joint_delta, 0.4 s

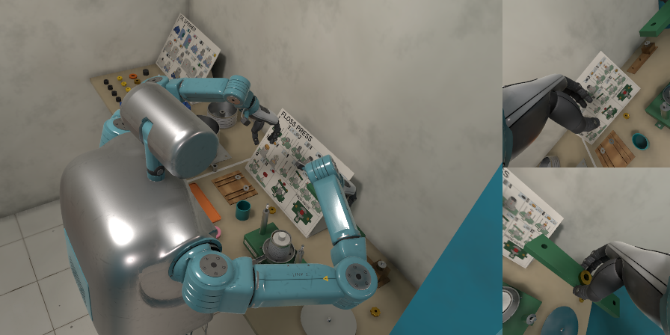R joints 85 30 -71 105 49 -95 71, 535 -116 342, -1 0 -100, 100 -9 -1, 34, tips 15 22 124, 24 71 126, 7 72 126. L joints 78 52 -59 115 61 -84 45, 507 216 358, -1 0 -100, -98 19 0, 34, tips 15 -22 125, 24 -71 125, 6 -71 125. Torso joints 364. Base. Camera -200 -653 1264, 45 58 -68, 84 -53 10

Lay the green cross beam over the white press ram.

R453449462552440483577485t504528491i498485496m499486495 L500501500501500501500501t500500500i500500500
